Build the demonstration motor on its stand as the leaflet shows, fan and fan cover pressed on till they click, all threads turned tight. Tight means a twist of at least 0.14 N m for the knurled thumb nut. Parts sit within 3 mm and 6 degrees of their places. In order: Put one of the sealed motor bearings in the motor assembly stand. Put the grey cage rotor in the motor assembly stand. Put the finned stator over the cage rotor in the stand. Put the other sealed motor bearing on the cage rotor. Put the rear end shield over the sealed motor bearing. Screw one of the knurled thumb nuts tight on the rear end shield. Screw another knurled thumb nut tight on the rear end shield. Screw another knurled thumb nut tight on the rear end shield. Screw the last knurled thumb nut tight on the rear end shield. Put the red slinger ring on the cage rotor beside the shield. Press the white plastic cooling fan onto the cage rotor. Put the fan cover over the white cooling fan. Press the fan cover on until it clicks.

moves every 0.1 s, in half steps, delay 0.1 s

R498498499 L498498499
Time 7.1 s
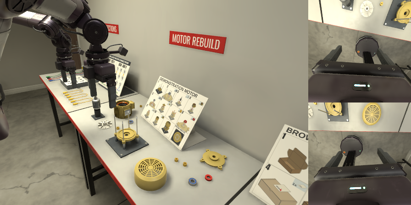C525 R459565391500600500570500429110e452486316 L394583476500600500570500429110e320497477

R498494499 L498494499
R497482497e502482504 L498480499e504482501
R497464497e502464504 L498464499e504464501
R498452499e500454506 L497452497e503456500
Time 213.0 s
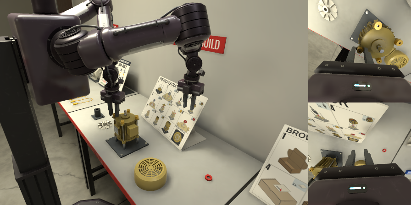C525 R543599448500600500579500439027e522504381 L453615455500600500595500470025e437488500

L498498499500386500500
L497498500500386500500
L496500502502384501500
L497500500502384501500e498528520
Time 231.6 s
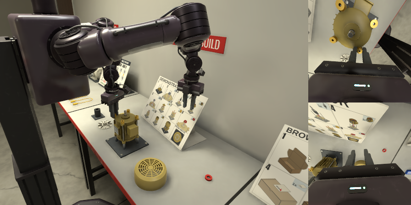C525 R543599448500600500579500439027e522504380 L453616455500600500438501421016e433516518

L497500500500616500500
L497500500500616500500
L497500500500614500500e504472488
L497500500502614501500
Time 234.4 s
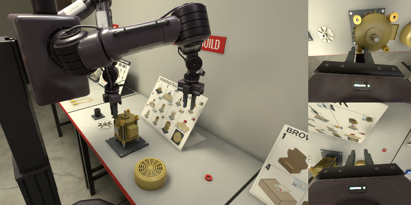C525 R543599448500600501579500439027e522505381 L453616455500600500557500418026e437483493

L497498500500388500500e499524533
L497498500500388500500
L497500500500388500500
L496500499501388498500
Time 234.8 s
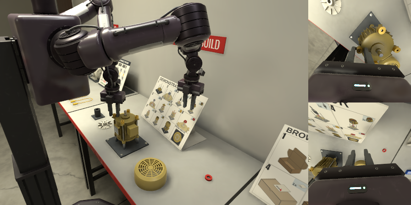C525 R543599448500600500579500439027e522504381 L453616455500600500599500488026e437488500

L496500499501388498500e499528526
L496498499500388500500
L497498500500388500500
L498500499500388497500e496528524
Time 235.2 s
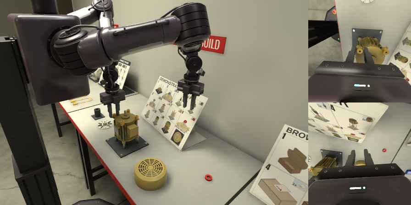C525 R543599448500600500579500439027e522504380 L453616455500600500574500568026e437495506

L498500499501388498500
L497500500500390500500
L497500500500388500500
L497498500500388500500e495526518
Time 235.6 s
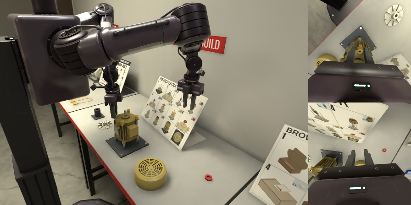C525 R543599448500600500579500439027e522505380 L453616455500600500497500600026e436502511

L497498500498388499500
L497500500501388498500
L496500499500388500500e495530514
L498500499500388500500
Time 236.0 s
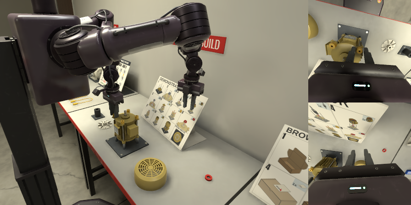C525 R543599448500600500579500439027e522504380 L453616455500600500422500563026e434508515

L498500499500390500500
L496500499500390500500e494522513
L497498500500388500500
L497498500500388500500
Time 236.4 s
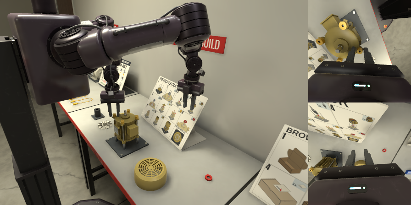C525 R543599448500600500579500439027e522504380 L453616455500600500402500482026e433514518

L496500499500388500500e493522510
L496500499500388500500e499496502
L497498500500396500500
L498498499500436500500e498500503
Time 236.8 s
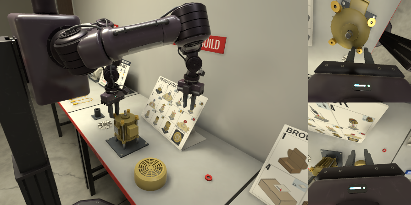C525 R543599448500600500579500439027e522504380 L453616455500600500449500414026e433517519

hold
hold
hold
L497500500500500500473
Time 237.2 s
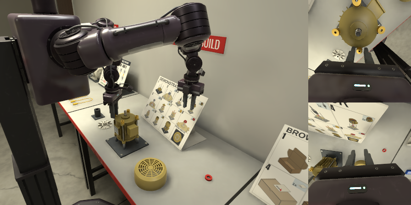C525 R543599448500600500579500439027e522504380 L453616455500600500476500403026e433517519

hold
hold
hold
hold
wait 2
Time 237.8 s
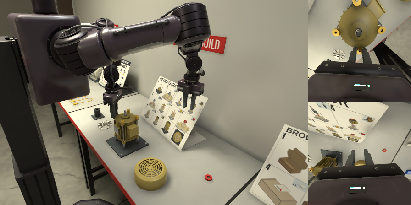C525 R543599448500600500579500439027e522504380 L453616455500600500476500403016e433518519

hold
L496498499500526500500
L496498499500574500500
L496498499500606500500
L496498499500614500500e504470491
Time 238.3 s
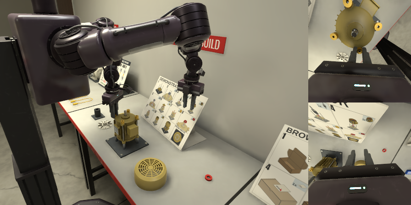C525 R543599448500600500579500439027e522504380 L453616455500600500451500413016e433516518

L496498499500616500500
L497498500500616500500
L497498500500618500500e504468488
L497498500500616500500
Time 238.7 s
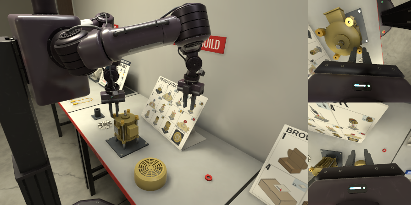C525 R543599448500600500579500439027e522505380 L453616455500600500401500483016e434510516

L497498500500616500500
L497498500500616500500e504468483
L497498500500616500500
L498498499500616500500
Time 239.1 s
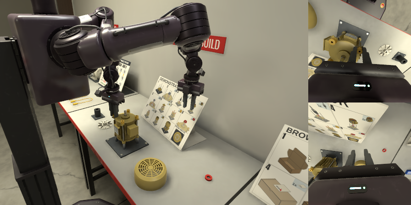C525 R543599448500600500579500439027e522504380 L453616455500600500425500566016e435503512

L498498499500618500500e503468478
L498498499500618500500
L498498499500618500500
L498498499500618500500e503468475
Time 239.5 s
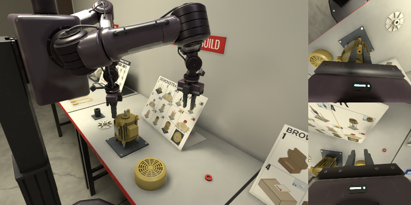C525 R543599448500600500579500439027e522505381 L453616455500600500504500600017e436497507

L496498499500608500500
L496498499500590500500
L496498499500580500500e501480481
L496498499498578499500
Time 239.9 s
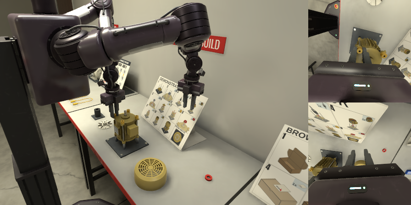C525 R543599448500600501579500439027e522504380 L453616455500600500574500567016e437491502

L496498499500578500500
L497498500500576500500e500480476
L497498500500576500500
L497498500500574500500
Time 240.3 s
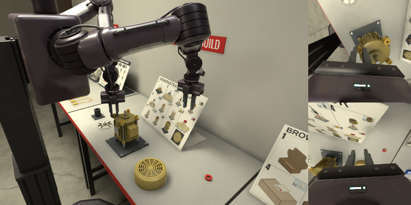C525 R543599448500600500579500439027e522504380 L453616455500600500599500515016e437486497

L497498500500576500500e501496496
L497498500500576500500e499502504
L497498500500576500500
L497498500500576500500e500500503
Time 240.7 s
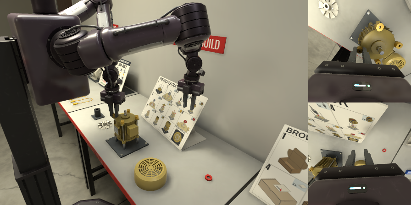C525 R543599448500600501579500439027e522504381 L453616455500600500591500459017e437485495

L497498500500574500500
L497498500500574500500
L497498500500560500500
L498498499500530500500
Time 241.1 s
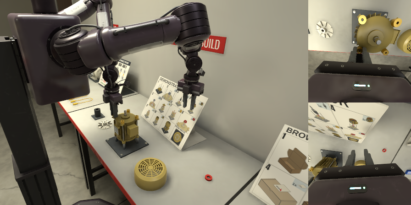C525 R543599448500600500579500439027e522504381 L453616455500600500555500417017e438483493

hold
hold
L498498499500500500510
L498498499501500498509
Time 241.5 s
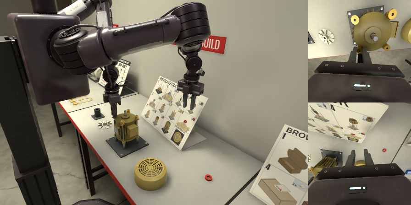C525 R543599448500600500579500439027e522504381 L453616455500600500544500410017e438483492

hold
hold
L496500502500500500500
L496500502
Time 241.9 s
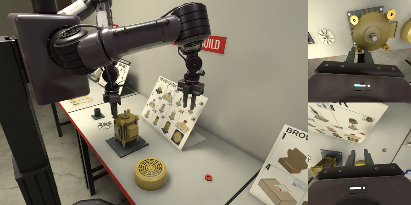C525 R543599448500600501579500439027e522504381 L453616455500600501544500410026e438482492

hold
hold
hold
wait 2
R504512481500496500500 L497484500500496500500
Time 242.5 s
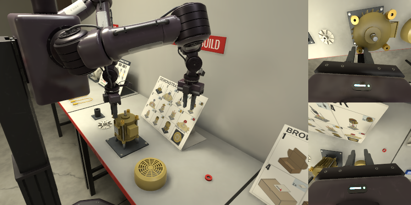C525 R543599448500600500579500439027e522504381 L453616455500600501544500410026e438482492

R513528458500490500523 L496468502500488500500
R520546433500486500500 L493458510500464500500
R524556417500484500500 L488452521498438499500
R527562409500482500500e501542442 L478446548500418500500
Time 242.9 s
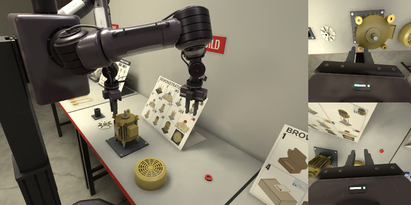C525 R546606439500600500583500444034e523507374 L453610456500600500556500417026e433479495

R530566409500480500500e498548440 L468442577500406500500
R530566409500480497500e494546442 L460450599500410500500
R528564407500480497500e491544450 L456460611500420500500e378492580
R530568409500482500500e492540460 L454466614500430500500e364526593
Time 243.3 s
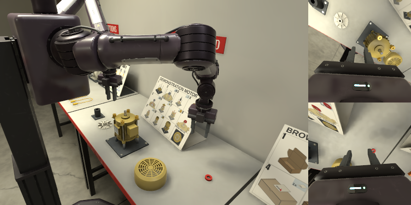C525 R553620419500600500590500457050e522516360 L447598472500600500595500469026e414472510

R527574414500482500500 L454472614500438500500e356562597
R525580427498484499500 L453480619500442500500e358586583
R519584442498488499500e499544502 L453490619500442503500e368600566
R510572465501492498500 L454506614500444503500e391600541
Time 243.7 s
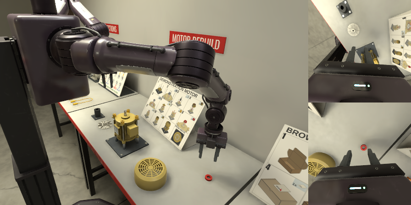C525 R560640399500600500596500471050e520527354 L436592500501600499597499524026e374490534

R504554481 L457522602502452501500e420576517
R501526496 L469534571503468502500e459552510
R498506499 L484540537503484502500e493538510
L494526515502494501500e505520506
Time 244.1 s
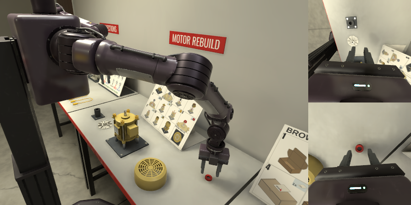C525 R561650395500600500596500473050e521531355 L429596518501600499585500552026e361502536

hold
hold
hold
L497500500
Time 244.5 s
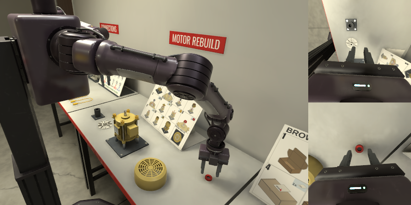C525 R562650395500600500596500473050e521531355 L428599520500600499584501555026e361505537

hold
hold
R497496500 L498500499
hold
L498500499
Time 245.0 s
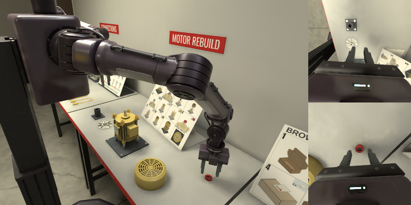C525 R562650395500600500596500473050e521531355 L428600520500600499584500554026e361505537

hold
hold
R497516500e506506523 Le510488502
R497532500
R498532499
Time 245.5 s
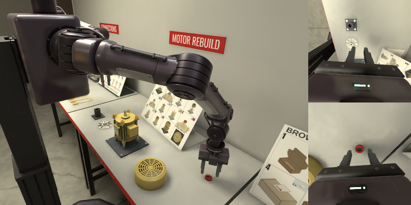C525 R561651395500600500596500473050e521531356 L429600520500600499584500554026e362504537

R498524499
R500510500498500499500
hold
R497496498500500500500
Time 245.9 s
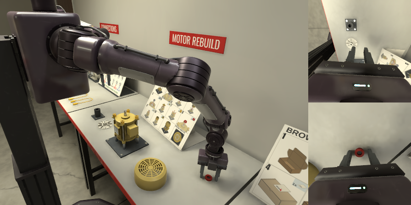C525 R562657396500600500596500473050e521534360 L429600520500600499584500554026e362503537

R498496499500500500460
R497498500500500500460
R497498500500500500460
hold
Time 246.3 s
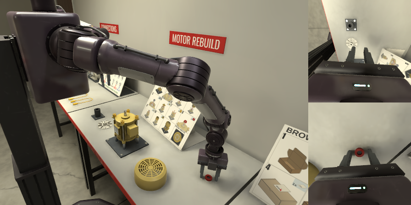C525 R561657396500600500596500473050e521534360 L429600520500600499584500554026e362503537

R498498499
R498498499500500500460
hold
hold
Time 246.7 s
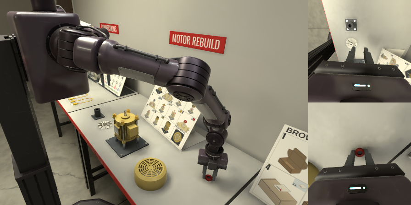C525 R562656395500600500596500473029e521534360 L429600520500600499584500554026e362503537

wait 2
R493474503
R481448509500498500500
R459430523500496500500
R436424536500494500500
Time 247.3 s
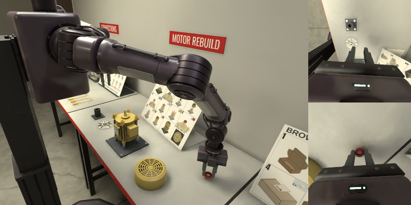C525 R560651397500600500597500474029e521531357 L429600520500600499584500554026e362503537

R421426547500492500500
R413432551500490500500e498472489
R410436554499490502500
R408440555499492502500
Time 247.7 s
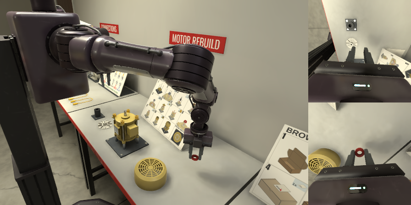C525 R544635406501600500598499480029e519524349 L428600520500600499584500554026e362503537

R405444555499490502500
R405446555499490502500
R406446556500490500500e515482545
R405448555500490500500e517478556 Le504492501
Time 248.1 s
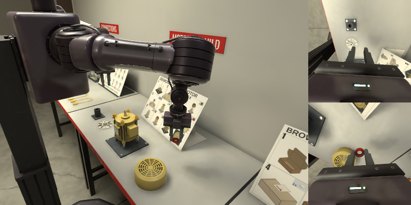C525 R524622419501600499599499487029e520521353 L429600520500600499584500554026e362503537

R405452555499490502500e517484566
R404452557500490503500e514480578
R403452559502490501500e510460590
R401454557500490500500e502444604
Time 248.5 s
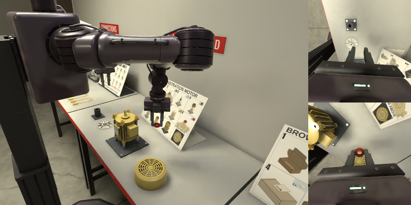C525 R503611431500600499600500494029e523516366 L429600520500600499584500554026e362503537

R401458557499490502500e491446614
R401464557499490502500e478444614
R402474556502490501500e468456612
R408486550500490500500
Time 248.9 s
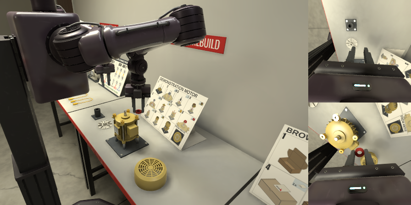C525 R479601446501600499600499503029e519502398 L428600520500600499584500554026e362503537

R433506536499492502500
R463524521
R487520505
hold
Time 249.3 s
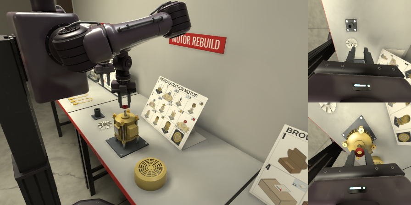C525 R466603454500600498600500508029e515503409 L428600521500600499584500554026e362503537

hold
hold
R498498499
hold
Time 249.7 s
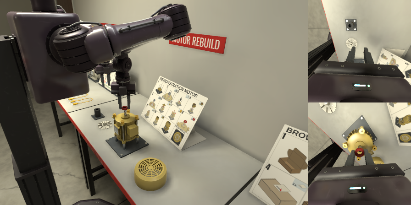C525 R466604453500600499600500508029e516504410 L428600520500600499584500554026e362503537

hold
R502500494
R502500494
hold
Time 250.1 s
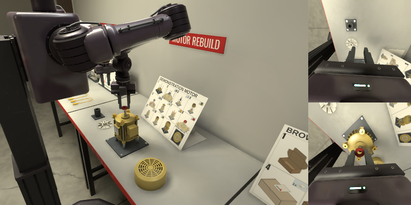C525 R466604454500600499600500508029e516504409 L428600520500600499584500554026e362503537

hold
hold
L500498497
hold
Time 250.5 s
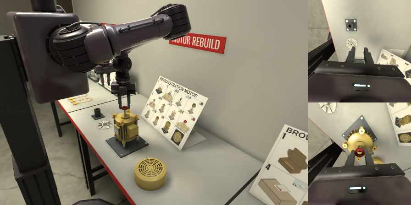C525 R466604454500600499600500508029e516504409 L428600520500600499584500554026e362503537

hold
hold
hold
R499500494
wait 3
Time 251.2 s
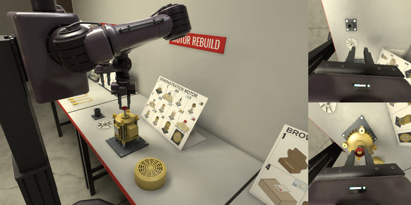C525 R466604453500600499600500508029e516504409 L428600520500600499584500554026e362503537

R501508498503500500500
R501516498
R500522497
R500526497
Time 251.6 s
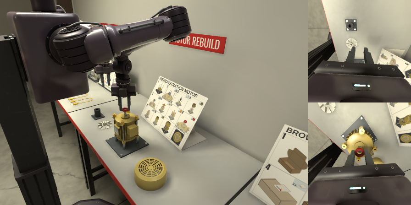C525 R466607453500600500600500508029e516505409 L428600520500600499584500554026e362503537

R500526497
R500524497
R500518497
R501514496
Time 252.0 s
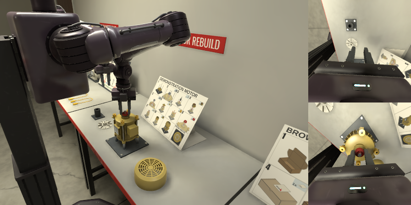C525 R466612453500600500600500508029e516509411 L428600520500600499584500554026e362503537

hold
hold
R500500497500500500512
hold
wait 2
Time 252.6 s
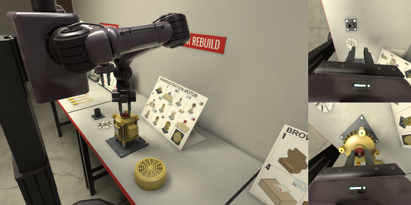C525 R467614453500600500600500508029e516510411 L428600520500600499584500554026e362503537

hold
hold
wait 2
R500474497e500478493 L499522484500500500518e511520508
R502446494 L497548469e517540514
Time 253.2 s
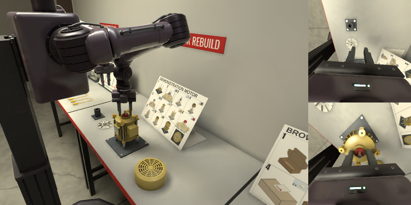C525 R467614453500600500600500508041e516511411 L428600520500600499584500554026e362503537

R515428482 L495574455501498498500e526556516
R535424464 L496592446e541562514
R561434441 L497600439500498500500e554566514
R581452423 L498602437
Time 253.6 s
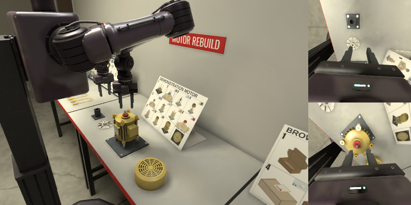C525 R472598448500600500600500508041e519499395 L427619510500600499583500555044e371518541

R589468416 L498602440e552568502
R591476412500500500500e496492356 L497596449501498498500e546568498
R588484413e481494364 L495578465
R587488415e474514370 L495554482
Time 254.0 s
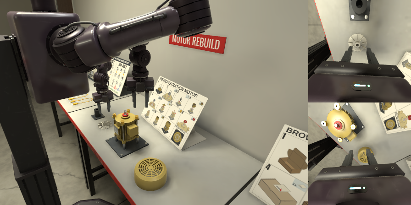C525 R490591432500600501600500508041e520497370 L427639499500600500583501556044e380529541

R589494416e471536382 L497528493
R591502415e467550394
R590518417e467552415
R580532424498500499500e471552438
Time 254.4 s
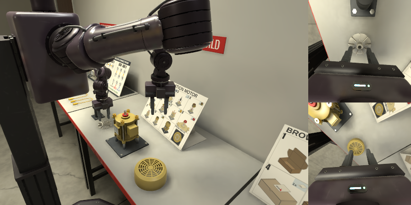C525 R509590414499600501600500508041e513505342 L427646497500600500583500556044e383533540

R553542449e483534466
R527544472
R510526490
hold
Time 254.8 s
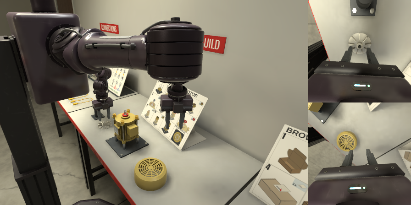C525 R522599402499600501600501508041e508513332 L427646497500600500583500556044e383533540

R498498499
hold
hold
hold
